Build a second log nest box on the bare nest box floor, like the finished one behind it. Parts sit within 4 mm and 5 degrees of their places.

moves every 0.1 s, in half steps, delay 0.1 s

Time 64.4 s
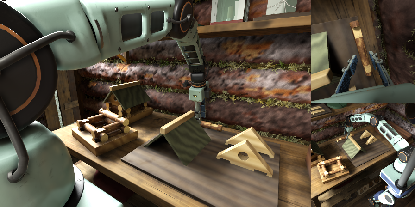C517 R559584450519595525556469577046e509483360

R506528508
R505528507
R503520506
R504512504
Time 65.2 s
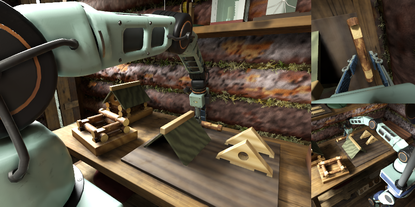C517 R560589451519595525556469577046e509491361

R500500500501498501460
R500500500500500500460
R500500500500500500462
hold
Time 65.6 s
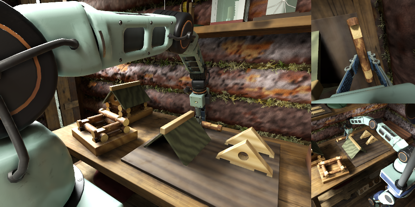C517 R560589451518595525556469577033e509491361

hold
R500498500
R497484500
R493468499501500499500
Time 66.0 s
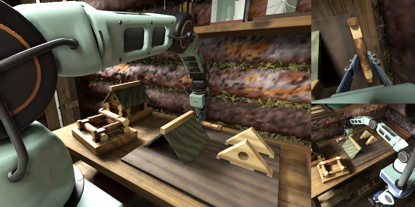C517 R559588451518595525556469577033e509489361

R482450499501500496500
R469442501503500494500
R448438503505498491500
R428438504508498486500
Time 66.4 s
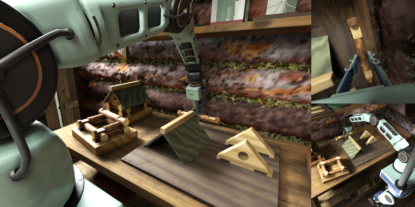C517 R553577452522593528554464576033e504474359

R415440503508498483500
R407442504508498486500
R408448499505500488500
R409452495504500490500
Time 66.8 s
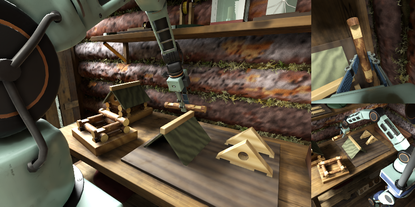C517 R533564452532588535548453574033e486455358

R405456491501502493500
R400462487
R399470483499504499500
R400478478499504501500
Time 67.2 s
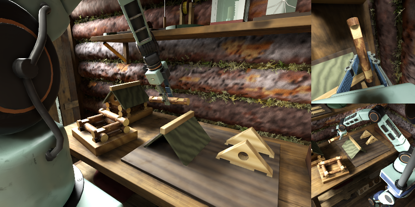C517 R512556450536586535548451573033e468446355

R397486473496504504500
R400492470496506507500
R398498469496506507500
R400502467495506509500
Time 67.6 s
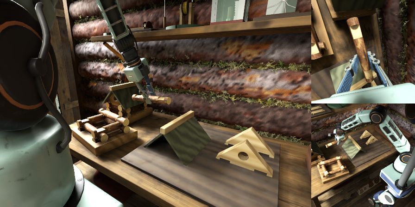C517 R489554443534589532552454572033e457440350

R398506466496506510500
R400508464496506510500e457490482
R399510462496506510500
R401512463495506509500
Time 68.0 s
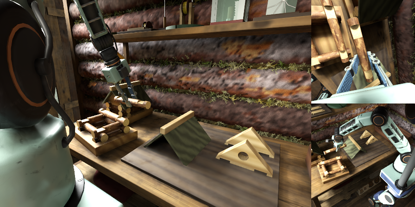C517 R467555436529591528559460570033e448438346

R402514461493508510500
R402516461495506512500
R407518463498506509500
R412520465497504506500
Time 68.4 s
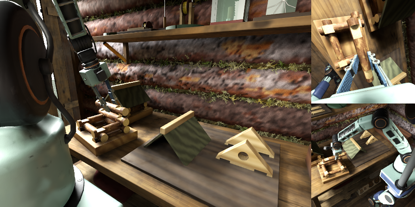C517 R446559428524594524565466568033e440437343

R424520470496502504500
R440520474497502503500
R457520482
R471518487
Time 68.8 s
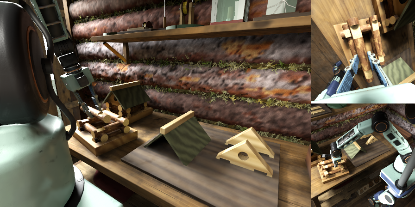C517 R432563422523595522567468567033e434439343

R484512494
R494508497
hold
R500502500
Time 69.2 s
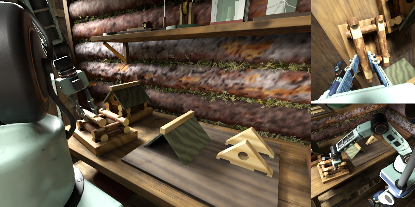C517 R430565421522595522567469568033e433440343

hold
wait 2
R500506500499500501500
R500514500497500503500
R500516503497500503500
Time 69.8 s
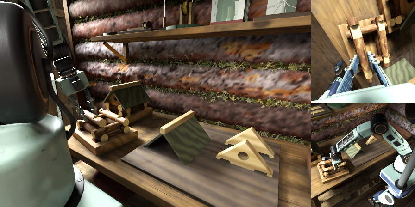C517 R430566421522595521567470568033e433441344

R499514501497500503500
R500514500
R500516500
R500516500
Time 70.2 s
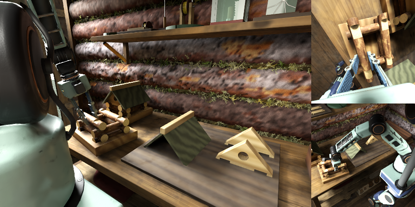C517 R430570421520596520567472568033e433443346

R500514500
R500512500
R500510500
R499508499
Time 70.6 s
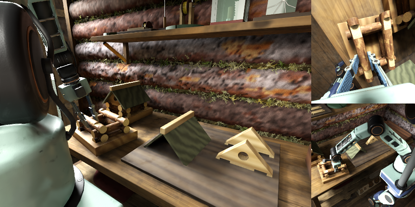C517 R430573422520596520567472568033e433444347

R499506499501500501500
R499506499
hold
hold
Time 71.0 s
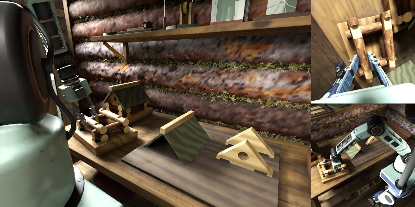C517 R430574422520596521568471568033e432444347

hold
R499502499499500499511
hold
hold
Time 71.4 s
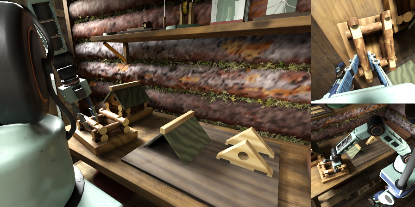C517 R429574421520596521567471568041e432444347

R501500501
R503492497
R501476490
R506462484497500500500
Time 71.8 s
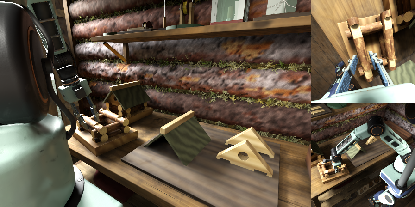C517 R430572420520596521567471568044e433443346

R518454481496498499500
R543456480494498497500
R573460474490500493500
R592466477487500493500
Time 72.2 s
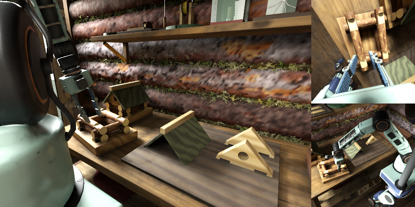C517 R439562416522596516566473570044e439436341

R603472480486498492500
R607478482484498491500
R608482483484498491500
R607486484486498492500
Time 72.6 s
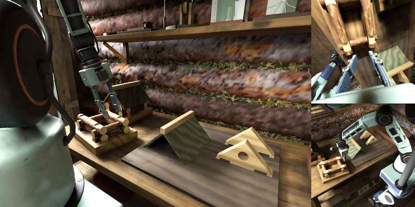C517 R462557411527596506564477574044e449433340

R610490484486498492500
R608492486484500491500
R610494487485500489500e523510516
R609496489487498491500
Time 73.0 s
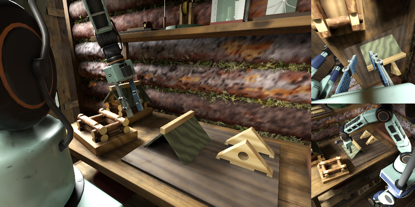C517 R486555408533594495562482577044e457434343

R607498487486498492500
R610504487486500492500
R610506490487500491500
R609508491488498492500
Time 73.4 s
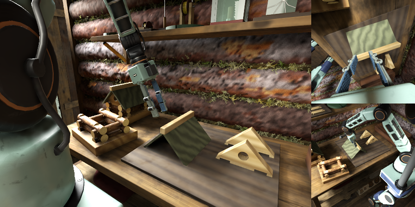C517 R510555405538591485560487579044e464438348

R609512491488498492500
R609516494488500492500
R607520496487500493500
R606522497487498493500
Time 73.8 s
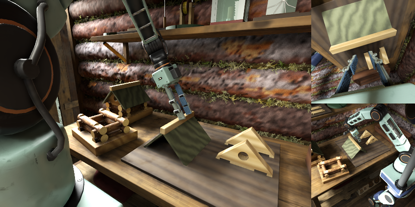C517 R534559403543587476560493580044e474447354

R606524497490498493500
R606524500490500493500
R606524503491500495500
R605522504493498496500
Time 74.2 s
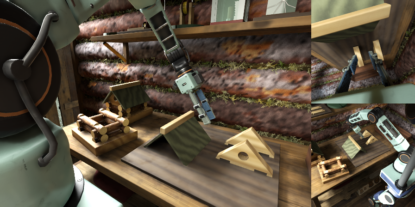C517 R558564403546583469559497581044e486460361

R602518504494498495500
R595514506496500496500
R581510507
R564506505
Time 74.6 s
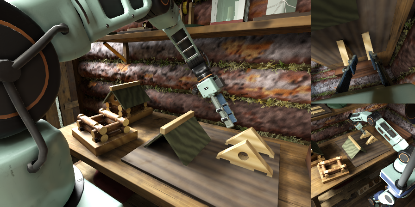C517 R580567404547581465559500580044e498475363

R545504501
R531504502
R518504501
R508504500
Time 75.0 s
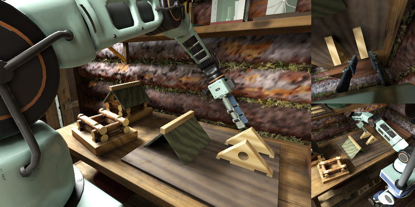C517 R586568404547581466559499581044e503480362

hold
hold
hold
R503504497
R505506494
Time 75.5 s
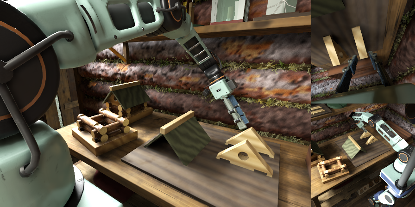C517 R586568404548581466559499581044e503480362

R508508494
R508510494
R511520491
R517530488
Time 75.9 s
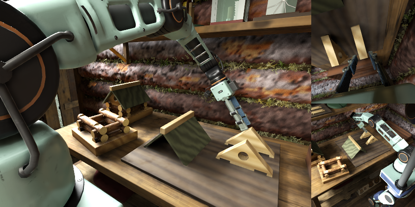C517 R588571402548581466559499581044e504481362

R518530487
R515524489
R511518491
R508514494
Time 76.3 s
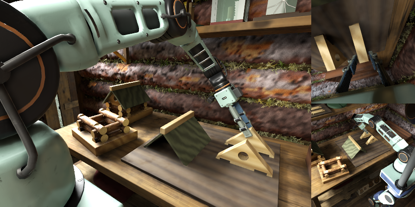C517 R591577400548581466559499581044e506485362

R506508497
R503504500
hold
R500502500
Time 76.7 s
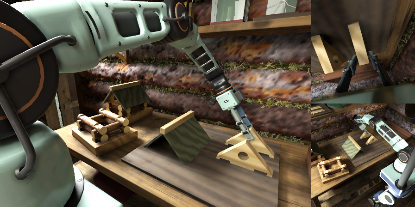C517 R592578399548581466559499581044e507486362

hold
hold
R500500500499500499460
R500500500499500499460
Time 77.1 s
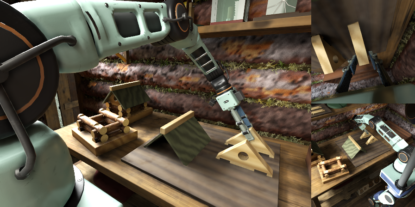C517 R592578399548581466559499581044e507486362

R500500500500500500460
R500500500500500500464
hold
hold
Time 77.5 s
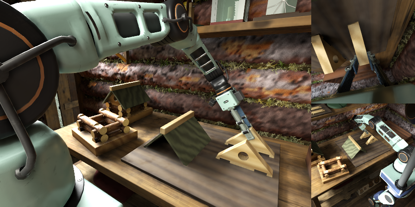C517 R592578399548581466559499581031e507486362

R500496500
R497484500
R492468500
R482454499501498501500
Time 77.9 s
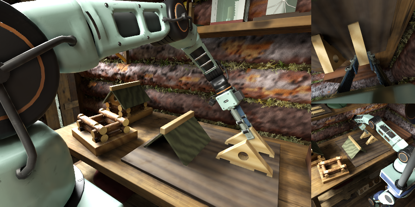C517 R592576399548581466559499581031e506483362

R469446498503494500500
R443444494506486500500
R419448488507478501500
R406448487509474502500e428382463
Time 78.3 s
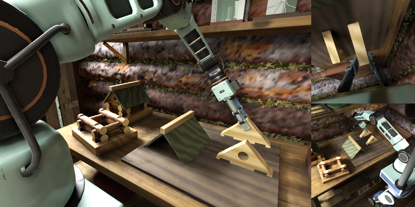C517 R580564398551582475550495587031e496461357

R405448491509474505500e430396455
R404450498506474508500
R405450502505474507500
R404452509505472507500
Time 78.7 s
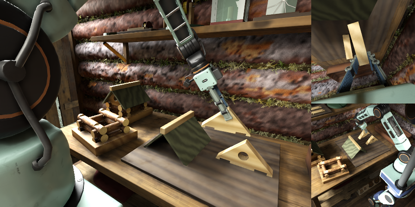C517 R562554397552585489533491594031e482441346

R400456517505472507500
R402462521503472506500
R401470525503472506500
R398476528503472506500
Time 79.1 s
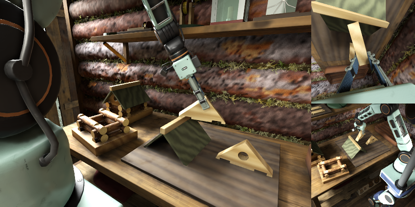C517 R537544402549587506510488599031e473430335

R396480530502470504500
R398486531503470503500
R399490535504472501500
R398494537504472501500
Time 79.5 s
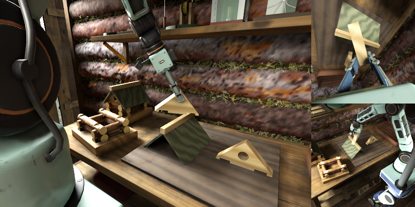C517 R517541408545588517490486599031e466426329

R397498535503472500500
R395500537504472498500
R397502538504472498500
R400504538504474498500
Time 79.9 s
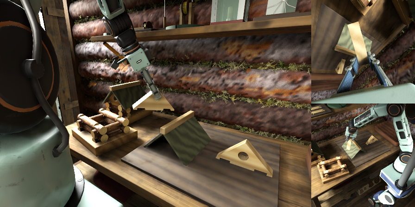C517 R495541417541587529470483594031e460425329

R400506538506474497500
R400508538504474496500
R400508538504476496500
R401510539504476496500
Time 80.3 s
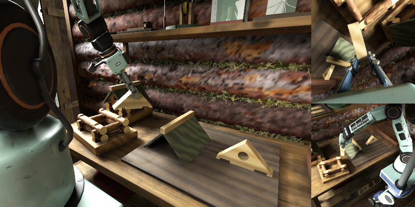C517 R473542425537584539452482586031e454427332

R400512541505476494500e456518522
R400514541505478494500e451522523
R398514539504482496500
R405514538504484496500
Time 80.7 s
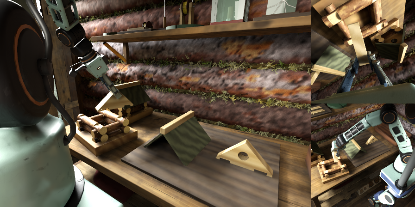C517 R448546435533581548436482575031e444432338

R412514536504488496500
R423516530501492499500
R433518525501494499500
R453518519
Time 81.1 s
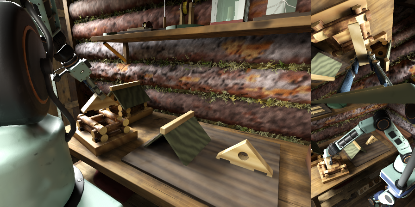C517 R432549442532580551431483570031e436439344

R469516513
R483510506
R493506502
R497504500
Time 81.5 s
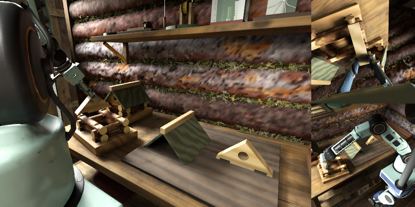C517 R426552444532579552430483570031e433442346

hold
hold
hold
R501506501
R500514503499498501500
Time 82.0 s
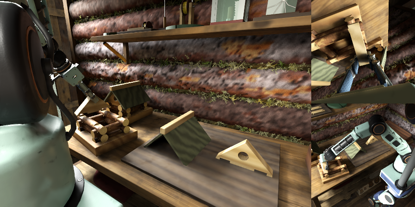C517 R426553444532579552430483570031e433443346

R501518501
R501516499
R501514499
R499512499
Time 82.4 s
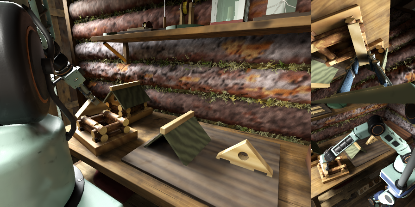C517 R426556445531580551430483569031e433444348

R501508499
R503502497
R503502497
R501502499497500497500
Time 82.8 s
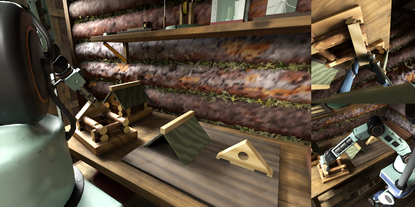C517 R426558444531580552430483569031e432444348

R497500503491500492500
R492500506488500486500
R493502507488500486500
R495504506488500489500
